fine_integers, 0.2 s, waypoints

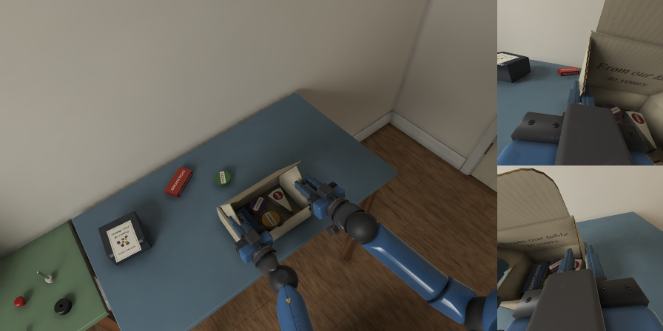R 603 -116 152, 97 5 -23, 6 -100 0, 26. L 631 109 120, 100 5 -4, 5 -100 -1, 6. Base. Camera 165 273 1000, 55 -27 -79, -53 -84 -8
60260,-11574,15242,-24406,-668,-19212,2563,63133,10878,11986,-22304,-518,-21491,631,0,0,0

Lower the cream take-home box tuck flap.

57318,-10887,18500,-24917,-552,-18727,2855,63098,10872,12075,-22233,-524,-21544,38,-4,-8,1
